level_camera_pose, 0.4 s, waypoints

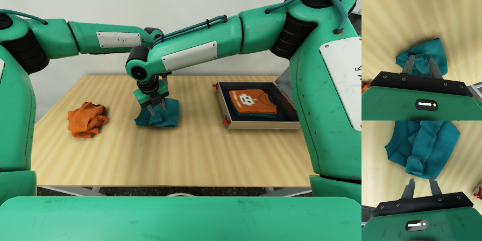R -97 364 361, 6 99 13, 85 -12 52, 39. L -95 366 529, 6 100 -8, 81 -9 -58, 40. Base. Head 0 50. Camera 480, 0 77 64, 100 0 0
R476591340506599513585488552039 L476592382506600492581491442040 B500500500 E500500

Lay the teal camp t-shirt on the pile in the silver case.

R488596342486598510598513515036 L489596382485599494597513478037
